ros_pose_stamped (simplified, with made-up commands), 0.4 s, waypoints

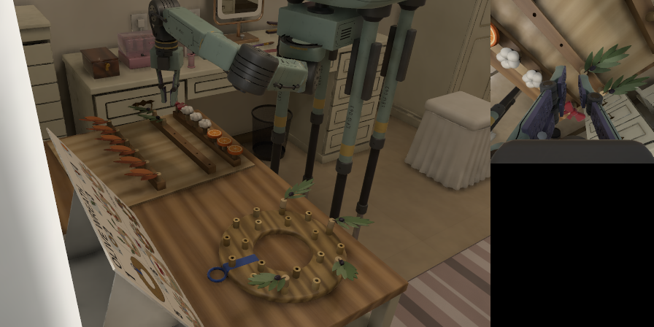R 516 -257 132, 0 1 -100, 59 -81 -1, 17. Base. Camera 1293 723 672, -65 -55 -52, -67 74 5
pose: {position: {x: 0.5158, y: -0.2572, z: 0.1322}, orientation: {x: -0.951, y: -0.309, z: -0.002, w: 0.005}}
gripper: {position: 0.0167}
base: {forward: 0.0000, left: 0.0000, turn_left: 0.000}

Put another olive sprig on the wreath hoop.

pose: {position: {x: 0.5122, y: -0.2878, z: 0.1124}, orientation: {x: -0.981, y: -0.195, z: -0.004, w: 0.001}}
base: {forward: -0.0002, left: -0.0001, turn_left: 0.000}
